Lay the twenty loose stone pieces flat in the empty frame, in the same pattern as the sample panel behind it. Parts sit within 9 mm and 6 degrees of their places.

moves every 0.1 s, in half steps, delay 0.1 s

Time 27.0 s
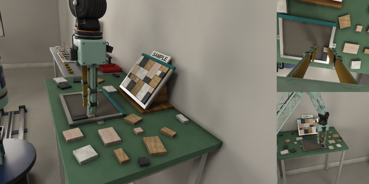C522 R461581415500600500549500413064e396403448

R439496590500494500500
R437498590501494502500
R437498590501494504500
R439500590503494503500
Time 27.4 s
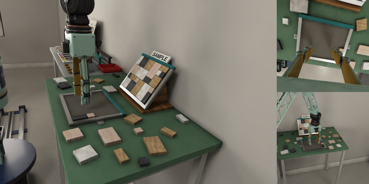C522 R448581434501600499553498415087e392395459

R439500590503494503500
R437500590503494503500
R437500590503494503500
R439500590503494503500
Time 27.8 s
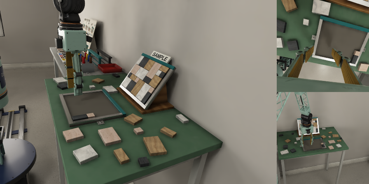C522 R435581452502600498556498417087e388388469

R439500590503494503500
R439500590503494503500
R439502590503494503500
R439502590503494503500
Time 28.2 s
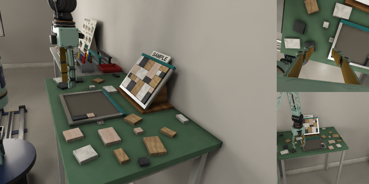C522 R422581471502600498560498420087e385384481

R437506590503494503500
R438510588503494503500
R443512582503494503500
R450512573503494503500
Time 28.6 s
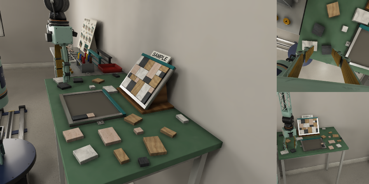C522 R410582489501600498563498422087e385382493

R460510557503494503500
R471508541503496503500
R482504523503496503500
R491502511
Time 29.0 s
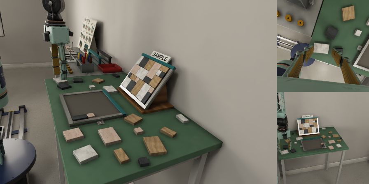C522 R403583498501600500566499425087e386382499

R499500504
R501500502
hold
hold
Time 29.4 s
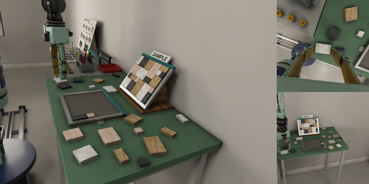C522 R403584499500600500567500425087e386382499

hold
hold
R502510499
R503520501
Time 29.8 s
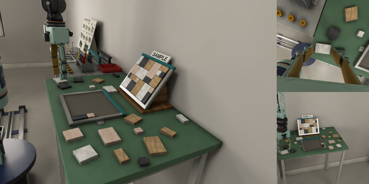C522 R403584499500600500567500425087e387383499

R503526501
R500520500
R500512500
R500506500
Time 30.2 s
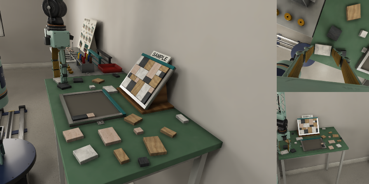C522 R403588499500600500567500425087e391386499

hold
hold
hold
R500500500500500500486
hold
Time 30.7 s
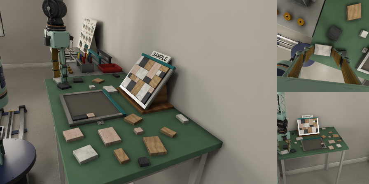C522 R403589499500600500567500425087e392387499

hold
hold
hold
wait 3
R500484500
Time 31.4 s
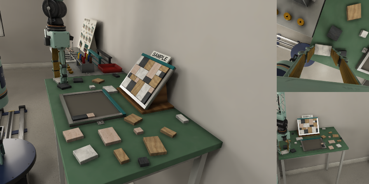C522 R403589499500600500567500425076e392387499

R501468497500498500500
R509460482500486500500
R522466463500474500500
R539476439500466500500
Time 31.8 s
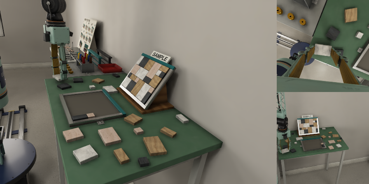C522 R405582496500600500574500432076e384381497

R549482419500466500500
R555492406498466501500
R557498403497466499500
R557500403495464497500
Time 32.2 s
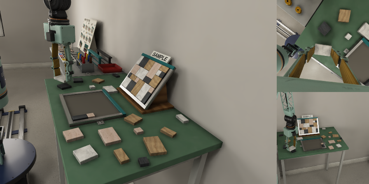C522 R416580478499600502588502453076e384382483

R557500403495464497500
R557500403495466497500
R557502403495466497500
R557500403495464497500
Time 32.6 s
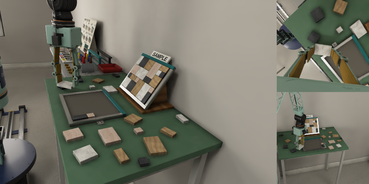C522 R428580458499600502597501476076e386386471

R557500403495464497500
R557500403495464497500
R557502403497466497500
R559504405497466497500
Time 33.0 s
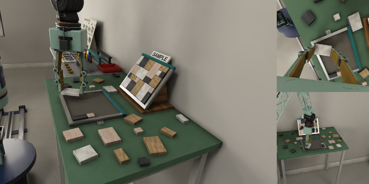C522 R440579439499600502600501502076e388392460

R557508405495466497500
R553510413495464497500
R548510421495464497500
R537506439497464497500
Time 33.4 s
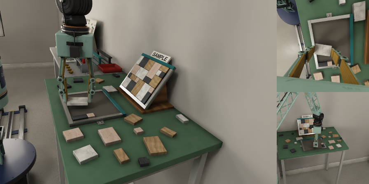C522 R451581420499600502596501527076e393399450

R527502455497466497500
R517502473497474497500
R508502487497482497500
hold
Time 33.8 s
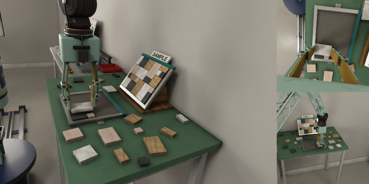C522 R455582414499600501589500545076e394402446

R500498500497496499500
hold
R500500500
R500500500
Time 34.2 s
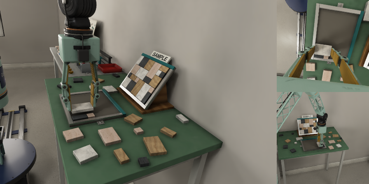C522 R455582414500600500588500547076e394402447

R500510500
R500522500
R499524498
R498520494
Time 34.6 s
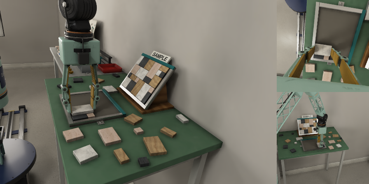C522 R455585413500600500588500547076e395404446

hold
R501506497500500500514
R500500500500500500504
hold
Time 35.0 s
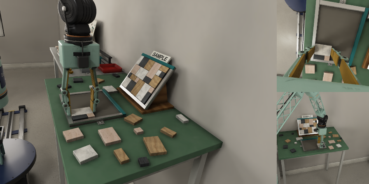C522 R455587413500600500588500547079e396405445

hold
hold
hold
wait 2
R500488500
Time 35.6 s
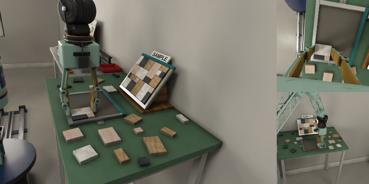C522 R455587413500600500588500547081e396405445

R499478504500500500480
R499472522500494500500
R501478546500488500500
R499482574500484500500
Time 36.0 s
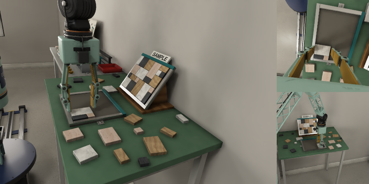C522 R454582417500600500586500551066e394401449

R500488595500484500500
R498496604501486502500
R499498606501486502500
R498500604503484501500
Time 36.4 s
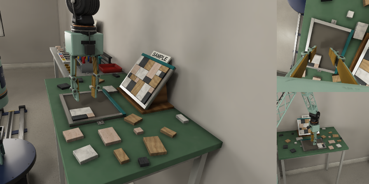C522 R454580438500600499580501560061e395396462

R497500604503484501500
R498500604503484501500
R499500606503484501500
R497500604504486501500
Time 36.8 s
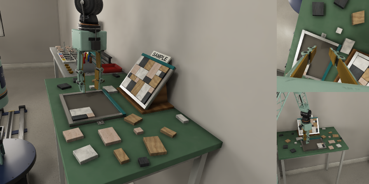C522 R454580459500600498573501569061e396394476

R498500604504486501500
R498500604504484501500
R499502606504484501500
R499506606504484501500
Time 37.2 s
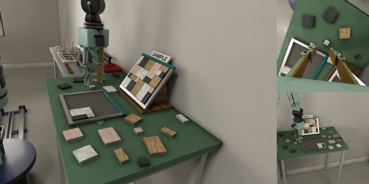C522 R453581481500600499565501576061e397392489

R498510604502486499500
R498512597502486499500
R498510589504484501500
R498508570504484501500
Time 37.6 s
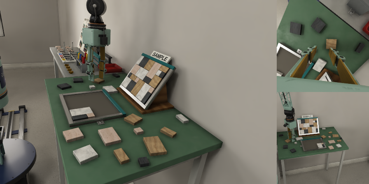C522 R453583501500600498556501583061e399393503

R500506551504486501500
R499502530504488501500
R501500515504492501500
hold
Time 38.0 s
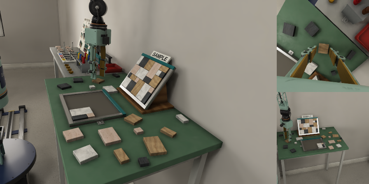C522 R452583509500600499549501587061e399393508

hold
hold
hold
R500510500
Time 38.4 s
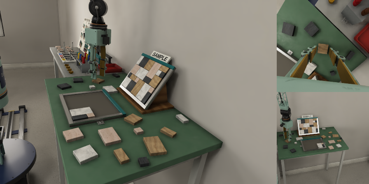C522 R453583509500600500549500587061e399393507

R501522502
R501526502
R500520500
R500510500
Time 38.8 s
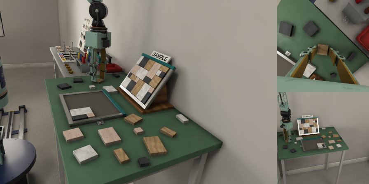C522 R452588509500600500549500587061e403396507

R502506499
R500502500
R500500500500500500486
hold
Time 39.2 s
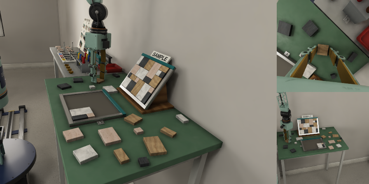C522 R453588509500600500549500587061e403397507

R500500500
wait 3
R500500500500500500495
hold
hold
R500484500
R501470496500502500500
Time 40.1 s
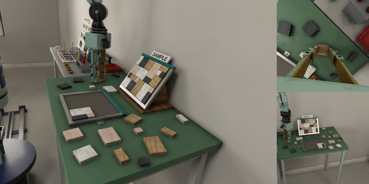C522 R453588509500600500549500587050e402396507

R502460480500514500500
R508466461500530500500
R510474448500538500500
R513482443500538500500
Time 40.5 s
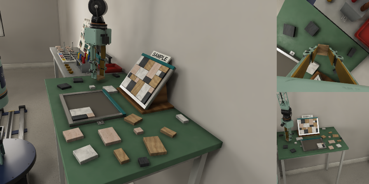C522 R454581504500600500560500580050e398392503

R513490439498538501500
R513496437498538501500
R513500437498538501500
R513500439497538499500
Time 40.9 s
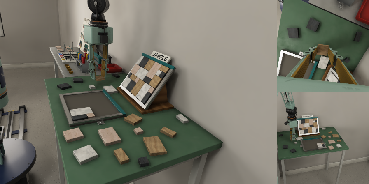C522 R456579492500600501580500560050e398392494

R512500439497538499500
R513500439497538499500
R513500437498538501500
R513502437498538501500
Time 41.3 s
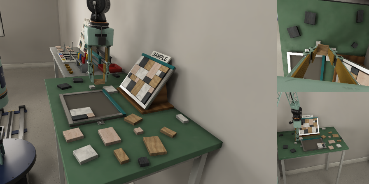C522 R459579479500600501593500536050e399394486

R511500437498538501500
R513500439497538499500
R513498439497538499500
R513500439497538499500
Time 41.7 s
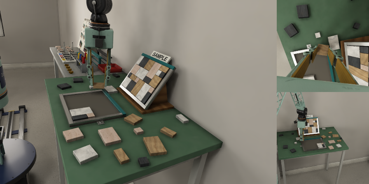C522 R462579466500600501600500508050e399396478

R513500437498538501500
R512500439498538501500
R513500437497538499500
R512500439497538499500
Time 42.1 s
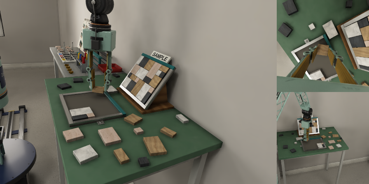C522 R465579453499600501598501480050e400398470

R513500437497538499500
R513500439498536501500
R513502437497536499500
R512504439497538499500
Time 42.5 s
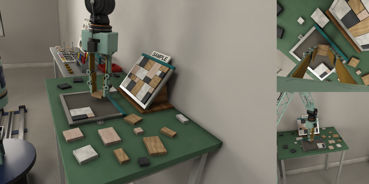C522 R467579440499600501589501455050e400401463

R512506439497538499500
R513504439497538499500
R513506437498538501500
R512506439498538501500
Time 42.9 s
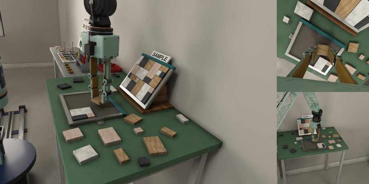C522 R470580427500600501573501432050e401405455

R512506446497538499500
R509502457497536499500
R505500471497528499500
R503500484497520499500
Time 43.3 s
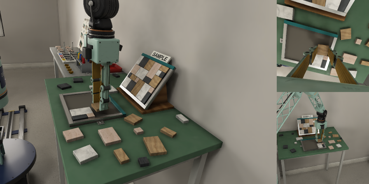C522 R472581417500600501552501415050e402409450

hold
hold
hold
R500510500
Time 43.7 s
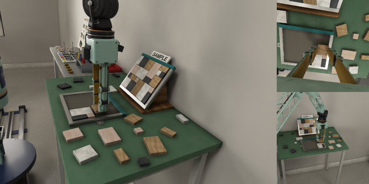C522 R472581416500600500547500412050e402408450

R500522500
R502526499
R499518498
R499508496
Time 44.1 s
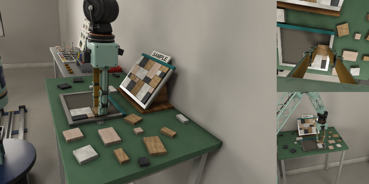C522 R472585416500600500547500412050e404411449

R498506494
hold
R499502498500502500515
R500502500500502500505
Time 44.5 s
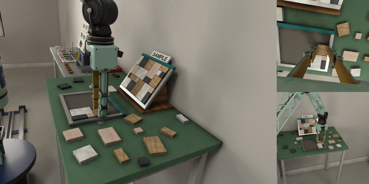C522 R472586415500600500547500412050e404411448

hold
hold
hold
hold
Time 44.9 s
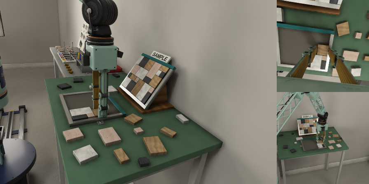C522 R472587415500600500546500411056e404411448

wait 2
R500488500
R501476497500500500479
R513472481500502500500
R527478461500504500500
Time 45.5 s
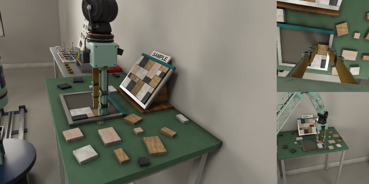C522 R473583414501600500546500411055e402410448

R543488439501506502500
R553492426500506500500
R557498418500506500500
R558500415499506498500
